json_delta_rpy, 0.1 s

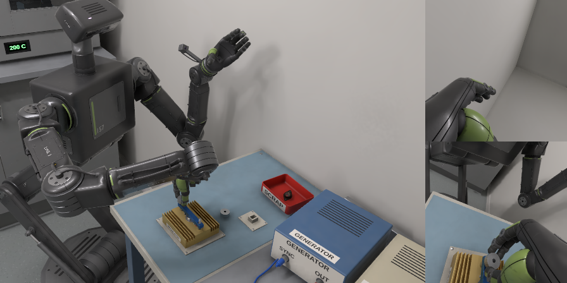R 459 -159 77, -1 0 -100, -67 74 1, 17, tips 15 31 124, 24 63 125, 6 63 125, -10 43 56, -22 42 51. L 418 144 393, 44 -83 33, -48 -53 -70, 96, tips 15 12 123, 21 -106 124, 4 -106 125, -13 -107 122, -28 -104 102. Base. Camera 861 -874 756, -35 78 -52, 90 44 5

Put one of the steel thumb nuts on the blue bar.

{"right": {"position": {"x": 0.0, "y": 0.0, "z": -1.1}, "grip": 0.03}}
